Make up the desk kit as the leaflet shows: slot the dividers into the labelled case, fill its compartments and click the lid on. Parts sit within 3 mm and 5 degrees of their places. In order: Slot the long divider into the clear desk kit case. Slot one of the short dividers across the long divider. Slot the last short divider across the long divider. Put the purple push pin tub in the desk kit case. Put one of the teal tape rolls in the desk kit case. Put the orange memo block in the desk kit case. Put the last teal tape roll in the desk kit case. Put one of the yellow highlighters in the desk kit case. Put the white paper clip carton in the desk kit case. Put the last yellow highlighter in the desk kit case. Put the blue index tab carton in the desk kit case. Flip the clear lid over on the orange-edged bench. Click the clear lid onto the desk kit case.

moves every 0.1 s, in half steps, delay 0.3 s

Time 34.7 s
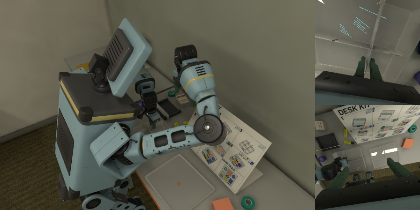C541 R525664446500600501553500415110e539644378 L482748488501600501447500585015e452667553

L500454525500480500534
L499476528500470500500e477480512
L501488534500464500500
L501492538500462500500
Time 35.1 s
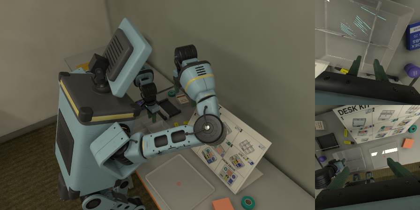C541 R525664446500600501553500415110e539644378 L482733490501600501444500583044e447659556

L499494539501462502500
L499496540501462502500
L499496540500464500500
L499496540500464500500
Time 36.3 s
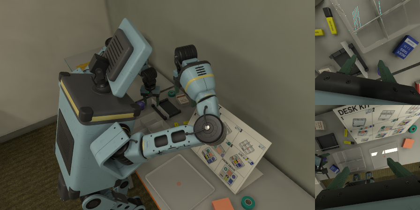C541 R525664446500600501553500415110e539644378 L481727515500600500401500514064e427655568

L499496540500462500500
L499496540500462500500
L499494540500464500500
L499494540500464500500e480492505
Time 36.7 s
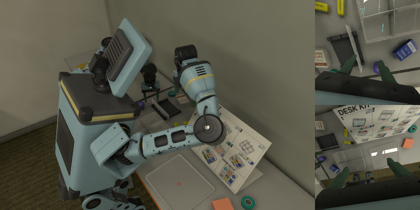C541 R525664446500600501553500415110e539644378 L481726524500600500401500485064e421656570

L499496534501468502500e484490501
L501498527501474502500e490502501
L501498516502486499500e492502503
hold
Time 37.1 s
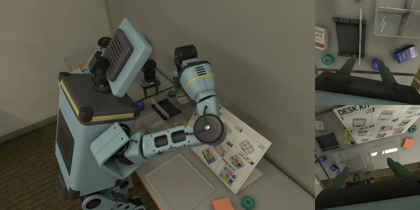C541 R525664446500600501553500415110e539645379 L481725533501600499409500458064e415656572

hold
hold
hold
hold
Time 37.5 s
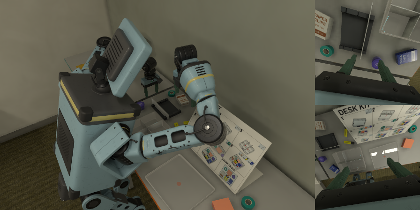C541 R525664446500600501553500415110e539645379 L481724537500600500415500447064e414656572

hold
L512522498500500500462
L525546498
L528560496
L528562496
L518558498
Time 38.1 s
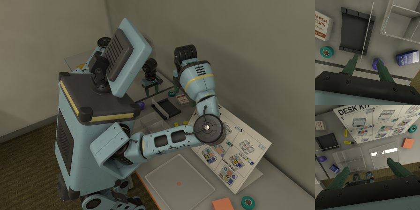C541 R525664446501600501553500415110e539644379 L483728537500600500415500447049e415656572

L508550499
L503542501e515514495
Re503506501 L500534500
L501520497
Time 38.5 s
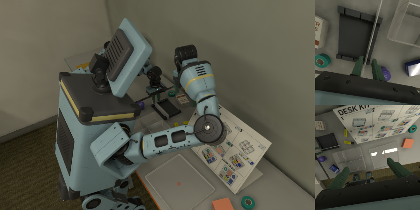C541 R525664446500600501553500415110e539644379 L488741536500600500415500447026e422663571

hold
hold
L498498501500502500474
hold
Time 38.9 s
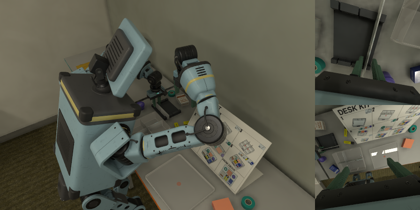C541 R525664446500600501553500415110e539645379 L488747536500600500415500447026e424666571

hold
hold
hold
hold
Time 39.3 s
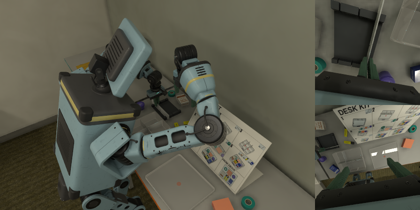C541 R525664446500600501553500415110e539645379 L488747536500600500415500448002e424666571

L502470499
L502438499
L501416497
L500410494e490454495
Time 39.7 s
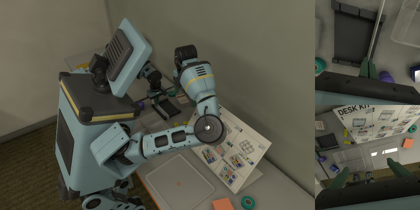C541 R525664446500600501553500415110e539645379 L488746536500600500415500448002e424666571

L500430483500508500500
L502458470501520502500
L503480459501528502500
L505492454500534500500
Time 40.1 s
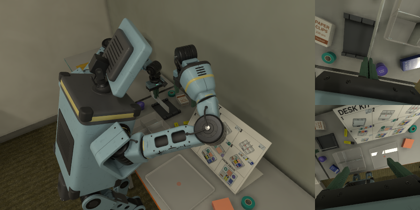C541 R525664446500600501553500415110e539645379 L488728535501600500414501449002e422658571

L504500452500536500500
L503504448500536500500
L505504447500536500500
L505504447498534501500
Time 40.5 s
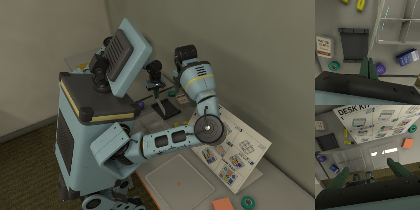C541 R525664446500600501553500415110e539645379 L489724526500600501405500469002e425654568

L503504448498534501500
L503504448500536500500
L503502448500536500500e534494477
L503504448500536500500e536496475
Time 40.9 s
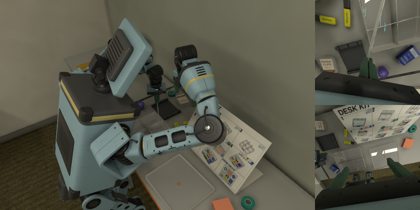C541 R525664446500600501553500415110e539645379 L490725514500600500400500496002e433655565

L505504447499534498500e534498475
L505504447497534499500
L502504446498536501500
L502502446500536500500
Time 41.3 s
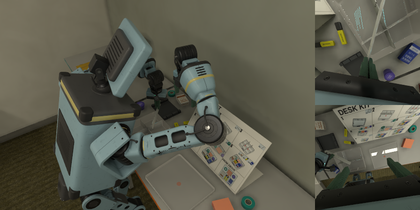C541 R525664446501600501553500415110e539645379 L491725502500600501403500524002e441654560

L503504448500536500500
L505504447500534500500
L505504447500534500500
L503504448500536500500
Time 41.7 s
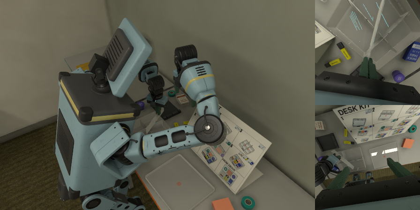C541 R525664446500600501553500415110e539645379 L491726490500600501413500550002e449655554

L503504448498536501500
L504502450498534501500
L503502454500530500500
L502502463500526500500
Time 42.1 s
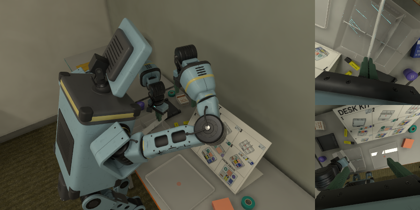C541 R525664446500600501553500415110e539645379 L492727479500600501430500571002e457656546

L501502478499514498500
hold
L500500500500500500500
L501500502
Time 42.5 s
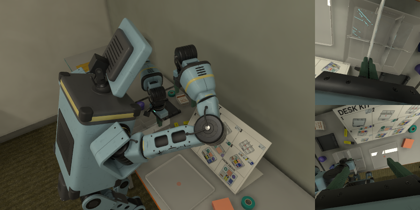C541 R525664446500600501553500415110e539645379 L493728470500600500447500585002e462657539

hold
hold
hold
L498508501
L498516501
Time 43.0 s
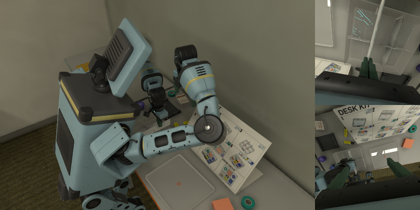C541 R525664446500600501553500415110e539645379 L493728469500600500447500585002e463658538

L497518499
L497518499
L498518501e502504499
L498518501e502504499
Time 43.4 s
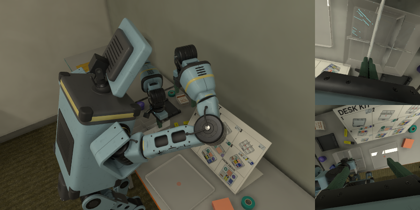C541 R525664446500600501553500415110e539645379 L493730470500600500447500585002e463659538

L500518500e502506499
L500518500
L500520500
L500524500
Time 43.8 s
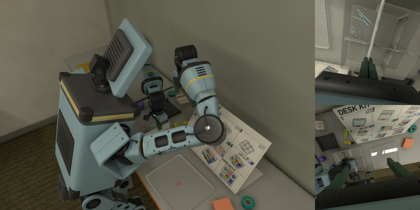C541 R525664446500600501553500415110e539645379 L492734470500600500447500585002e463660538

L500528500
L500532500
L500532500
L500530500
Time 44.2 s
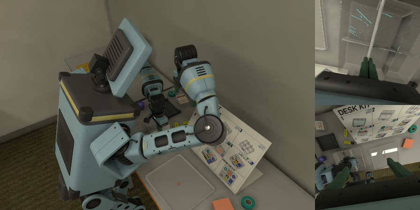C541 R525664446500600501553500415110e539645379 L492739469500600500447500585002e464663538

L500522500
L498516501
hold
L500504500
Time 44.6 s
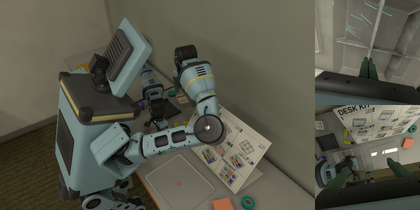C541 R525664446500600501553500415110e539645379 L492746469500600500447500585002e465667537

hold
hold
L500504500500500500513
hold
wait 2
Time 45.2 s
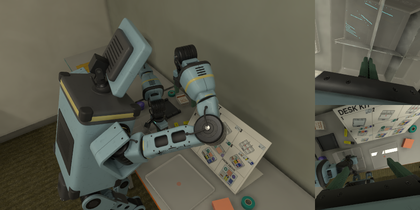C541 R525664446500600501553500415110e539645379 L492747469500600500447500585002e465668537

hold
hold
R499524484e496500472 L500470500
R494550466e490498442 L499438503500500500540
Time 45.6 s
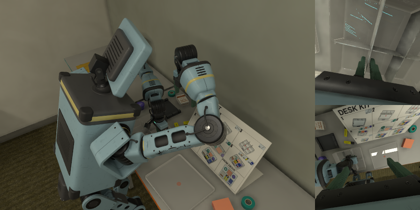C541 R525664446500600501553500415110e539645379 L492748469500600500447500585015e465668537

R494566451e487504426 L491422518500500500540
R492576446e489520426 L482424538500502500540
R492580446e492538429 L470450566500504500540
R492580448498500501500e493546439 L459480584498506501529
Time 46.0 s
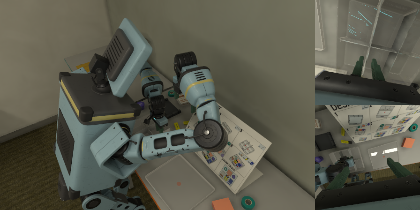C541 R524671441501600500553500415110e538645373 L492739470500600500447500585031e464664538

R492576448e490546440 L456496594499506503500
R494570451e484538442 L456496594501504502500
R494556460e485530457 L456496592500504500500
R495540472 L455498594500506500500
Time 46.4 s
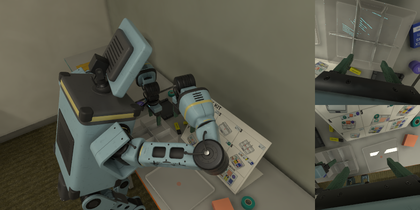C541 R523689429501600500553500415110e536652357 L485730486501600499450501587082e453657551

R498518488 L457498595501506502500
L456498594501506502500e399506544
L456496594e395502534
L458496591502504499500
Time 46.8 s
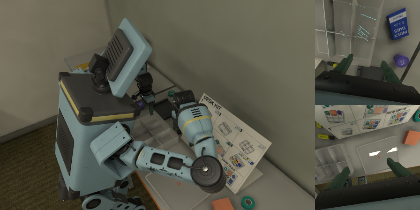C541 R521700421501600500553500415110e533659347 L475729507501600499453501588082e432658566

L459498588500506500500
L461498583500506500500
R500500500 L469498568
L478498546501502502500
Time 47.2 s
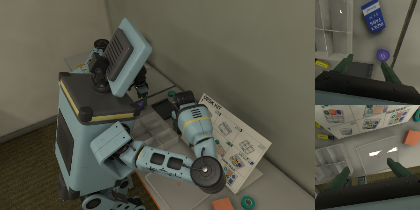C541 R521700421501600500553500415110e533660346 L465728527501600500457501590082e408660574

L489498523
L498500507
hold
hold
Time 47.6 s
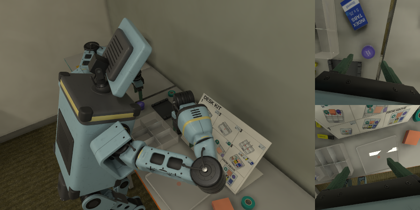C541 R521700421501600500553500415110e533660346 L459728540500600499459501591082e391664576

hold
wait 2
L502522499
L503546501502500499500
L503562503e511514502
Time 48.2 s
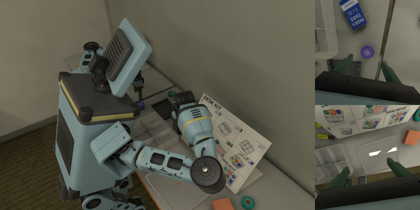C541 R521700421501600500553500415110e533660346 L459728541500600499459500591082e391664576

L503564503
L503558501
L502548499
L500540500
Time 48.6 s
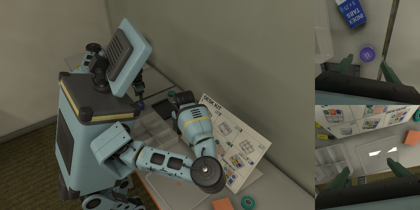C541 R521700421501600500553500415110e533660346 L459738541500600500459500591082e393666576

L500532500
L500518500
hold
hold
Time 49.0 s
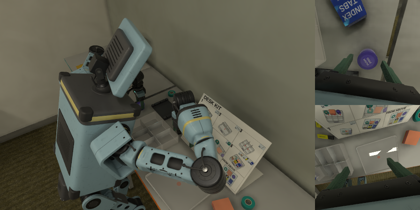C541 R521700421501600500553500415110e533660346 L460749541500600500459500591082e395671577

L500500500500500500460
L500500500500500500460
L500500500500500500460
L500500500500500500460
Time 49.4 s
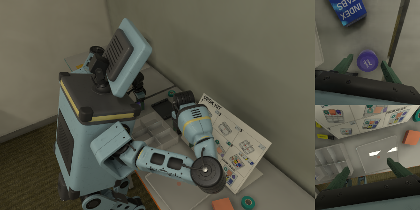C541 R521700421501600500553500415110e533660346 L460750541500600500459500591081e396672577

L500500500500500500490
L500500500500500500490
L500500500500500500490
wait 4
L500470500
L500438500
L500416500e486464496
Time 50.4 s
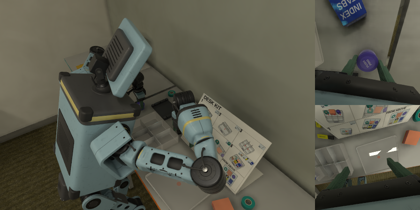C541 R521700421501600500553500415110e533660346 L460750541500600500459500591057e396672577

L502408495500502500500e489462498
L512420479500508500500e515462495
L521444457501516502500
L536466434500524500500
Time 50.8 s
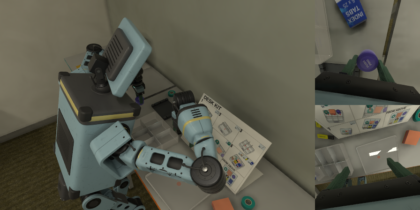C541 R521700421501600500553500415110e533659346 L460735541501600500459500591057e393667576

L543496417498530501500
L547504411500532500500e603484481
L546506412500532500500e603482473
L546504412499532498500e601486463
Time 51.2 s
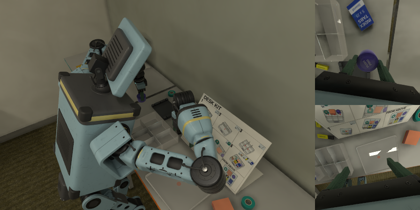C541 R521700421501600500553500415110e533660346 L466725530501600501473500596057e401660575

L547504410499532498500
R500502500501500502500 L547506410498532501500
L547506411498532501500
L547504411499534498500
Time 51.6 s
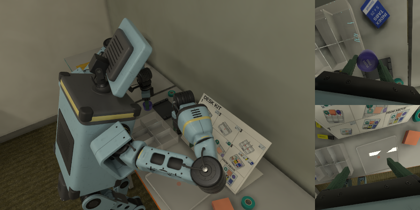C541 R521700421501600500553500415110e533660346 L476726510501600501498499600057e425657569

L545504410499534498500e581502434
L546504412499532498500e574500427
L547504411499532498500e567502426
L546504414499532498500
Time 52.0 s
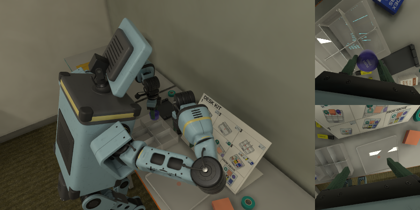C541 R522700421500600500553500415110e533660346 L487727490500600500523500597057e446657557

L540506420500528500500
L531504438500522500500
L522502459499516498500
L512500479497508499500
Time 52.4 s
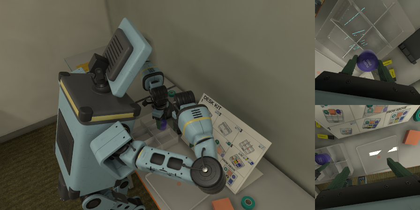C541 R522700421500600500553500415110e533660346 L497728470501600500546500589057e462658540

hold
hold
hold
L500500500
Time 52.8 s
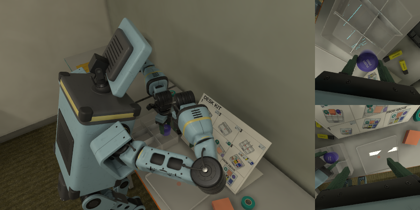C541 R521700421500600500553500415110e533660346 L501729462501600500555500584057e468660531

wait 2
L499516503498500494500
L499532503496500489500
L499538503
L499540503499500496500
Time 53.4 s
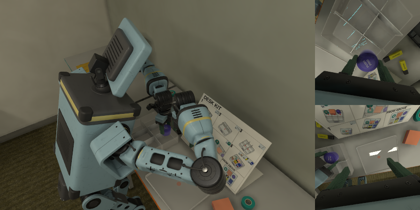C541 R522700421500600500553500415110e533660346 L501729462501600499555500584057e468660531

L500544500
L500544500
L500540500
L499536503
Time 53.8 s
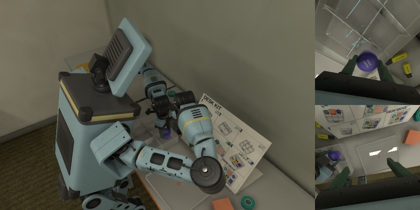C541 R521700421500600500553500415110e533660346 L501738463506600497555499584057e467664533

L500530500
L500520500
L500510500
hold
